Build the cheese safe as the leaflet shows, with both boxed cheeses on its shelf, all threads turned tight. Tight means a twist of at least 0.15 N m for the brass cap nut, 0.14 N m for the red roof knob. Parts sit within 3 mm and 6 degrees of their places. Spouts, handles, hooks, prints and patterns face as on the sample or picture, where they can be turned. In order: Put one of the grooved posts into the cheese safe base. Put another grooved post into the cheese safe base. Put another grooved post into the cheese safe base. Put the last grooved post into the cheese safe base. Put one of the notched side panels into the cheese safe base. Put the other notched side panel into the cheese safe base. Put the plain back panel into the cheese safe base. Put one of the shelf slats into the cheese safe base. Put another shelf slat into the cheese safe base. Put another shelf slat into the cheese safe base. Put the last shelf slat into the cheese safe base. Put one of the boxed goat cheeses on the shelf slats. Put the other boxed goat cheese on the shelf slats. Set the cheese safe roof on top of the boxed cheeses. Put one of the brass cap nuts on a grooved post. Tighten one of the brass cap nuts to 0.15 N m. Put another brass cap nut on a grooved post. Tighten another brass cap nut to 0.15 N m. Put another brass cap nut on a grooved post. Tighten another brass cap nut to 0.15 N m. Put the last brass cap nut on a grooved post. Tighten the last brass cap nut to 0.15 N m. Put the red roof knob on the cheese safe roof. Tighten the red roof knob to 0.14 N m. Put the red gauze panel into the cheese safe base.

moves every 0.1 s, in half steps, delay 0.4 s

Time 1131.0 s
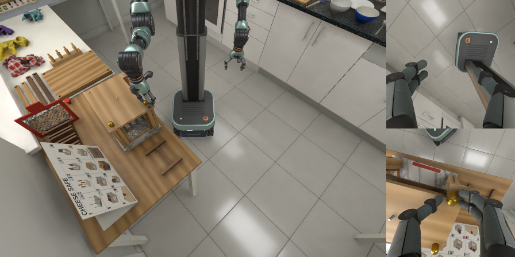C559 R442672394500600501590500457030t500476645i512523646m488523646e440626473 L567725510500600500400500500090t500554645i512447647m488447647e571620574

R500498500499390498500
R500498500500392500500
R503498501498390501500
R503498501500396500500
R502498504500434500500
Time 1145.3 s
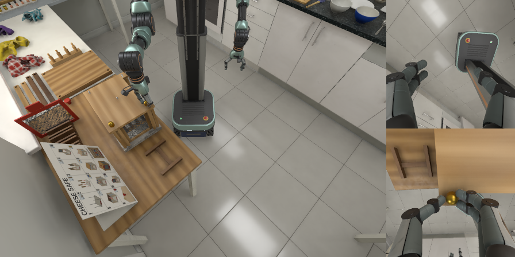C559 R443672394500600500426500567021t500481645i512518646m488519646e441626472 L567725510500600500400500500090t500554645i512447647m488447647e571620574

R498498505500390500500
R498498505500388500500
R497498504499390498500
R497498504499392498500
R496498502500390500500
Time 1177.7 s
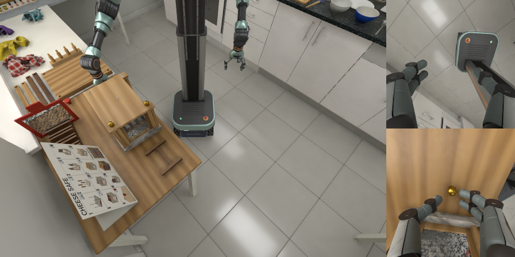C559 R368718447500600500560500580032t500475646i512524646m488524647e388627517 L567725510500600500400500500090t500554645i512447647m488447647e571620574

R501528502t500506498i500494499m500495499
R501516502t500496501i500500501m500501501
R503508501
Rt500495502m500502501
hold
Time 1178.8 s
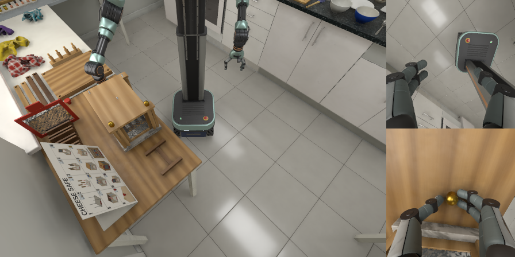C559 R368728448500600500561500580026t500478646i512520647m488520646e393630512 L567725510500600500400500500090t500554645i512447647m488447647e571620574

Rt500515493i500489495m500490496
Rt500513494i500490496
Ri500490497m500489496
R501496502t500514494i500489496m500488495
R501482502i500488496
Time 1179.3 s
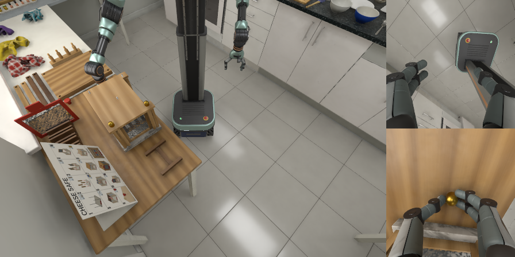C559 R368728448500600500561500580016t500483645i512516646m488516646e393630512 L567725510500600500400500500090t500554645i512447647m488447647e571620574

R500462500t500515494i500487496m500487495
R500436500500496500500i500488496
R501416502500492500500
R501404502500492500500
R501400502500492500500t500513494i500490496m500488496
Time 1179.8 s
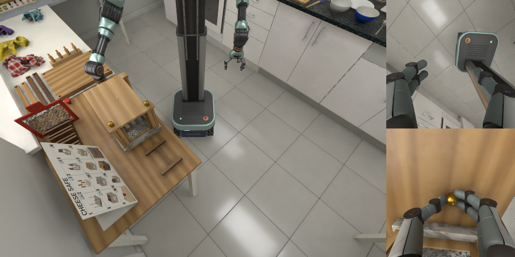C559 R368727448500600500561500579013t500485644i512515646m488516646e393630513 L567725510500600500400500500090t500554645i512447647m488447647e571620574

R500394500500492500500t500513495m500489496
R503398501499492498500t500512495
R511398499501490497500i500491496
R519398497502490499500m500490496
R533404494500492500500t500511496i500491497
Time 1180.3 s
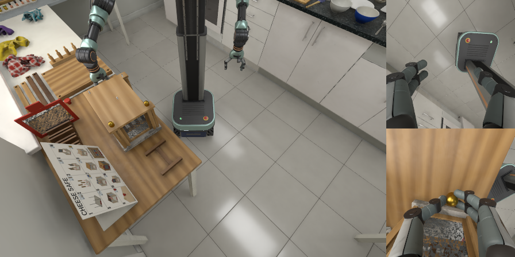C559 R367704448499600500556501583013t500485644i512514646m488516646e381621522 L567725510500600500400500500090t500554645i512447647m488447647e571620574

R550412493500492500500
R567426491502492499500t500512495
R582442490502490499500
R594462486500490500500
R597478484500492500500
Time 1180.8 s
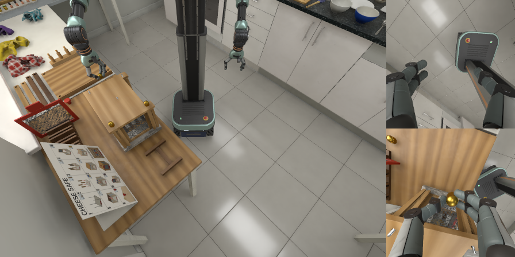C559 R371677447499600499549501587013t500485645i512514646m488516646e365601524 L567725510500600500400500500090t500554645i512447647m488447647e571620574

R596494485499492498500t500511496i500492497m500491497
R585508486500492500500
R556520492
R530524496500496500500
R510516502
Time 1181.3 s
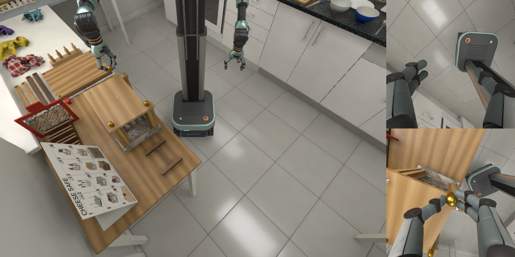C559 R394664444499600500541500591013t500485645i512514646m488515646e374614520 L567725510500600500400500500090t500554645i512447647m488447647e571620574

Rt500510496
hold
hold
R494500501
R486502503
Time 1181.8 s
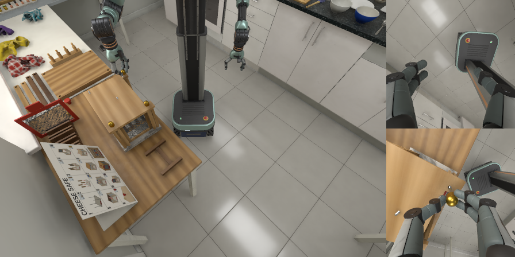C559 R407668441499600500537500593014t500484645i512514646m488516646e392630517 L567725510500600500400500500090t500554645i512447647m488447647e571620574

R484502504
R486502503
R490502503
hold
hold
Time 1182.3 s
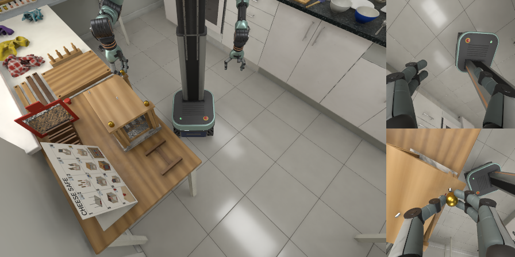C559 R405669441499600500537500593014t500484645i512514646m488515646e390629517 L567725510500600500400500500090t500554645i512447647m488447647e571620574

hold
hold
hold
R501502502502500499500
R501504502
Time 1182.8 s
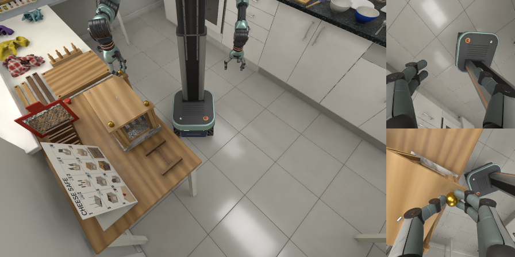C559 R403670442500600500537500593014t500484645i512514646m488515646e388627518 L567725510500600500400500500090t500554645i512447647m488447647e571620574

R503506501
R503508501
R501508502
R501508502
hold
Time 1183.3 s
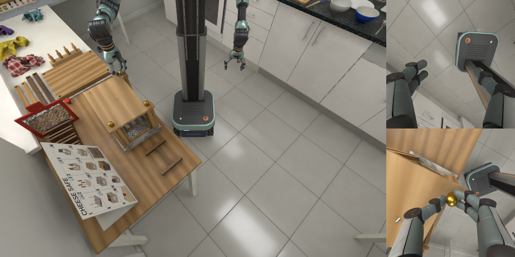C559 R403670442500600501537499593014t500484645i512514646m488515646e388627518 L567725510500600500400500500090t500554645i512447647m488447647e571620574

R501498502
hold
hold
hold
hold
hold
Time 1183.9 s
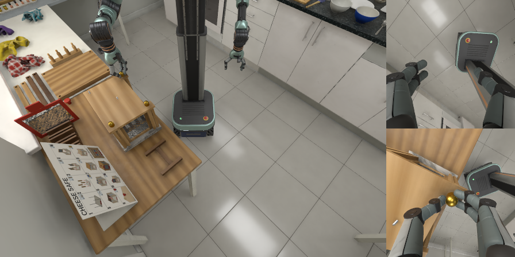C559 R403672442500600501537499593014t500484645i512514646m488515646e389628518 L567725510500600500400500500090t500554645i512447647m488447647e571620574

R500498500500544500500
R499498503500588500500
R499498503500602500500
R499500503500604500500
R501500502500602500500
R501498502498602501500
R501498502498604501500
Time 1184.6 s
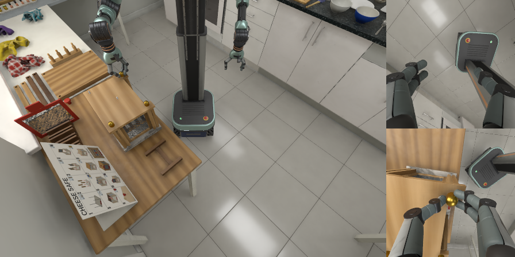C559 R403672442500600501571499570014t500484645i512514646m488515646e389628518 L567725510500600500400500500090t500554645i512447647m488447647e571620574

R501500502500602500500
R501500502500604500500
R501500502500604500500
R501500502500604500500
R501500502500602500500
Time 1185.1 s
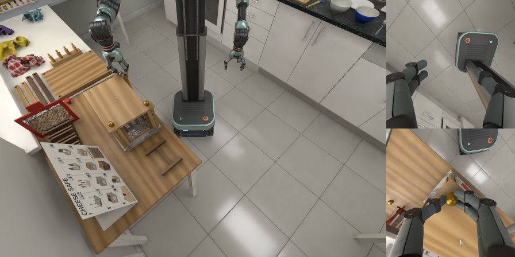C559 R403672443500600500598500481014t500484645i512514646m488515646e388627519 L567725510500600500400500500090t500554645i512447647m488447647e571620574

R501500502500606500500
R501500502500606500500
R500500500500602500500
R500500500500602500500
R500500500500604500500
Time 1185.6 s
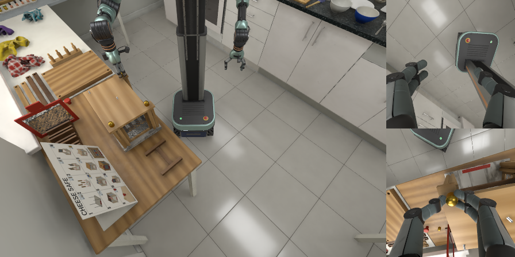C559 R403672443500600499539500408014t500484645i512514646m488515646e388628520 L567725510500600500400500500090t500554645i512447647m488447647e571620574

R500500500500604500500
R500500500500606500500i500493498
R500500500500604500500
R500500500500602500500
R500500500500602500500
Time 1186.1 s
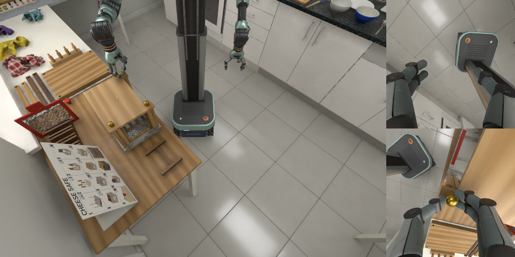C559 R404672443500600500446500416014t500484645i512514646m488515646e389628520 L567725510500600500400500500090t500554645i512447647m488447647e571620574

R500500500500604500500
R500500500500602500500
R500500500500602500500
R498500501500604500500
R498500501500602500500
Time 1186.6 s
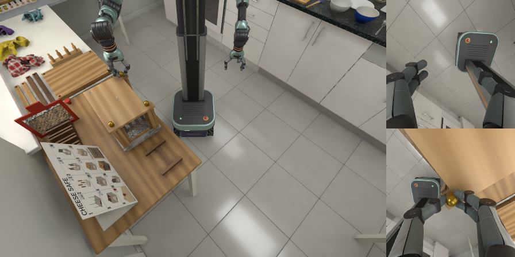C559 R404672442500600500400500499014t500484645i512514646m488515646e390629519 L567725510500600500400500500090t500554645i512447647m488447647e571620574

R498500501500594500500
R500500500500562500500
hold
R501500502500504500500
Ri500494498m500492497
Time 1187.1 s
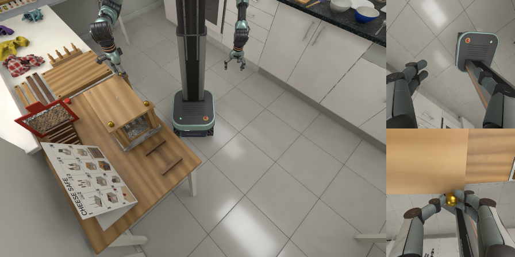C559 R404672442500600501441499581014t500484645i512514646m488515646e390629518 L567725510500600500400500500090t500554645i512447647m488447647e571620574

hold
R501500502500498500500t500508497i500496499m500494498
R501498502500492500500t500503499i500498499m500498499
R501498502500478500500t500499500i500501500m500501500
R501500502500444500500t500498500i500502500m500502500
R502500504500410500500t500497500i500503500m500503500
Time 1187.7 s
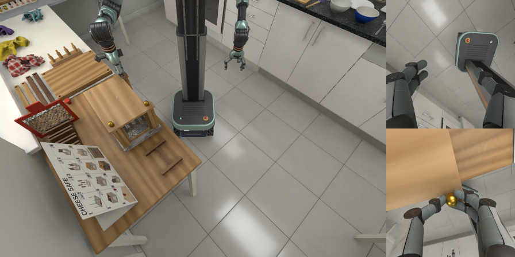C559 R404672442500600501457499590014t500484645i512514646m488515646e390629518 L567725510500600500400500500090t500554645i512447647m488447647e571620574

R504498503500394500500t500496500i500504500m500504500
R504498503500390500500t500494500i500506500m500505500
R501498502499388498500t500496500i500505500
R499498503499390498500m500503500
R500498504498390501500t500499500i500502500
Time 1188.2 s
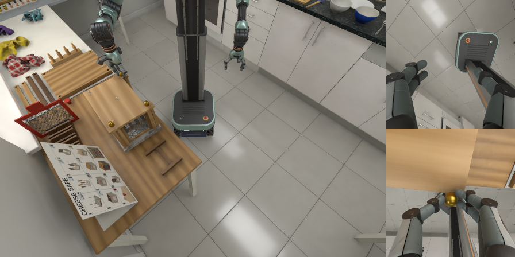C559 R404673442500600501419499559020t500481645i512517646m488518646e390629518 L567725510500600500400500500090t500554645i512447647m488447647e571620574

R500498504500392500500
R499498503500392500500
R499498503500392500500
R499500503500392500500
R498500501500390500500
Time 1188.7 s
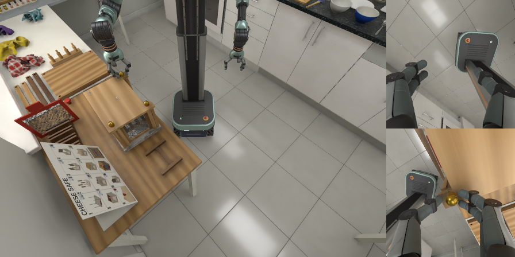C559 R404672443499600500409499459030t500476645i512523646m488523646e390629519 L567725510500600500400500500090t500554645i512447647m488447647e571620574

R498498501500392500500
R498498501500392500500
R498498501500390500500
R498500501500390500500
R498500501500390500500
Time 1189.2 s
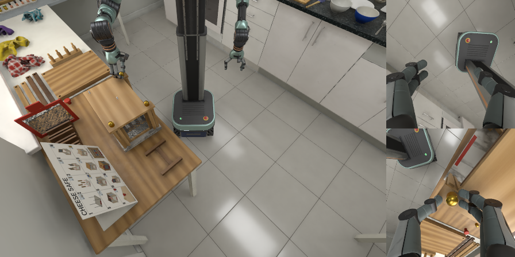C559 R403672443500600500488500401030t500476645i512523646m488523646e389628520 L567725510500600500400500500090t500554645i512447647m488447647e571620574

R499498498500390500500
R499498498500392500500
R501498497500390500500
R502498499500392500500
R502498499500390500500
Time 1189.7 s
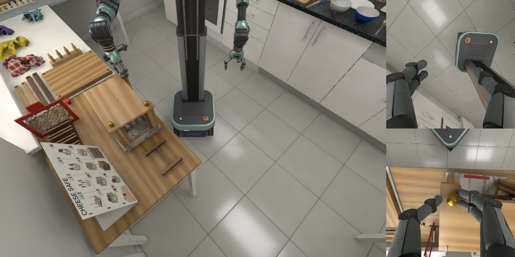C559 R403673443500600500579499439031t500476645i512523646m488523646e388627520 L567725510500600500400500500090t500554645i512447647m488447647e571620574

R502498499500390500500
R502498499500392500500
R504498498500390500500
R504498498498390501500
R502500499498392501500
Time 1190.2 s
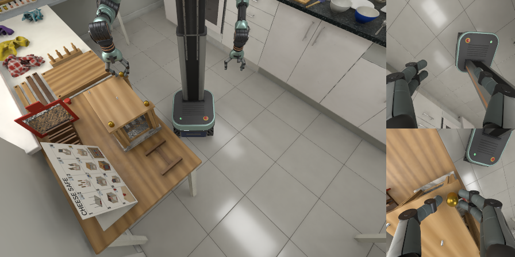C559 R403672442501600500593499537031t500476645i512523646m488523646e388627519 L567725510500600500400500500090t500554645i512447647m488447647e571620574

R503500501500398500500
R503498501500436500500
R501498502500478500500
hold
hold
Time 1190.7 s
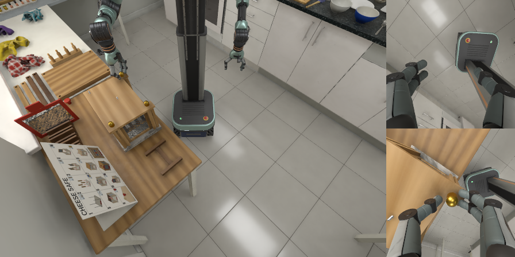C559 R403673442500600500516500599031t500476645i512523646m488523646e389628518 L567725510500600500400500500090t500554645i512447647m488447647e571620574

R500498500500504500500t500504500i500496500m500497500
R500498500500506500500t500505500m500496500
Rt500505500i500495500
R501498502t500505500i500495500m500496500
Rt500505500i500495500m500496500
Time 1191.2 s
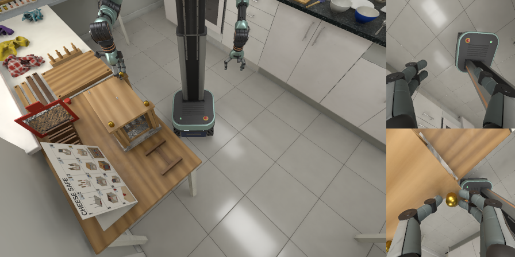C559 R403672442500600501498499600030t500476645i512523646m488523646e390628518 L567725510500600500400500500090t500554645i512447647m488447647e571620574

R501498502500508500500t500503500
R500498500500546500500t500501500i500499500m500501500
R498498501500586500500t500508497i500495498m500495498
R499498503500606500500t500515493i500490496m500489496
R499498503500610500500t500511495i500492497m500491497
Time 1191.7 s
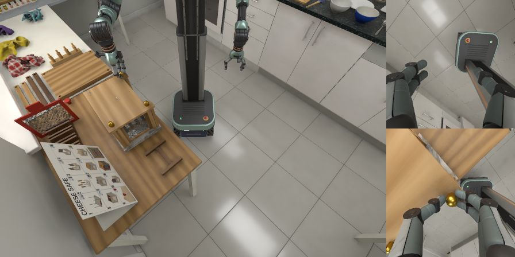C559 R403672442500600501501499600017t500483646i512516647m488518646e390628518 L567725510500600500400500500090t500554645i512447647m488447647e571620574

R499498503500610500500t500510496
R501498502500612500500
R501498502500610500500t500510496i500492497m500490497
R501498502500612500500t500512495i500490497m500489497
R501498502500610500500t500514494i500489496m500488496
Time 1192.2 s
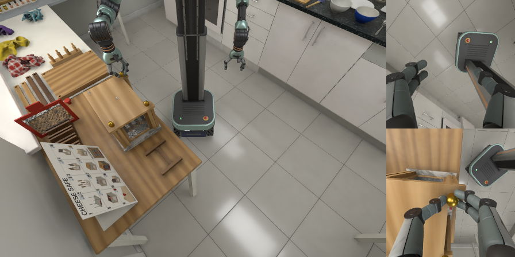C559 R403672442501600501576499566014t500485645i512515646m488517646e389628519 L567725510500600500400500500090t500554645i512447647m488447647e571620574

R501498502500610500500
R501498502501610502500i500490496m500489496
R500498500501610502500t500513495
R500498500500612500500
R500498500500612500500t500512495m500490496
